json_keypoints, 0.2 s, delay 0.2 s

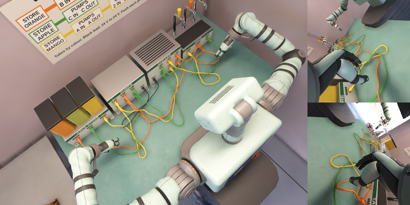R 390 -385 143, 12 1 -99, 2 100 1, 34, tips 12 16 104, 18 62 105, 4 62 105. L 379 376 153, 12 -1 -99, 2 100 -1, 39, tips 12 -13 104, 18 -65 105, 4 -65 105. Base. Camera 50 262 1104, 36 -18 -92, -64 -76 -10
{"right": {"points": [374.8, -385.7, 262.4, 389.2, -411.8, 143.1, 390.1, -358.1, 143.5], "thumb": [12.5, 16.1, 104.2], "index": [17.9, 62.5, 105.0], "middle": [3.7, 62.4, 104.9]}, "left": {"points": [364.7, 377.2, 272.0, 379.1, 405.2, 152.5, 378.2, 346.2, 153.1], "thumb": [12.2, -13.3, 104.3], "index": [17.5, -64.9, 104.8], "middle": [3.9, -64.9, 104.8]}, "base": [0.0, 0.0, 0.000]}

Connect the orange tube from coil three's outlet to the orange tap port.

{"right": {"points": [352.1, -383.8, 271.8, 365.4, -410.0, 152.4, 366.4, -356.2, 152.9], "thumb": [12.3, 15.7, 104.4], "index": [17.9, 62.3, 105.0]}, "left": {"points": [364.9, 377.0, 271.9, 379.3, 405.4, 152.5, 378.3, 346.2, 153.0], "thumb": [12.2, -14.0, 104.5], "middle": [3.9, -65.1, 104.8]}, "base": [0.0, -0.1, 0.000]}
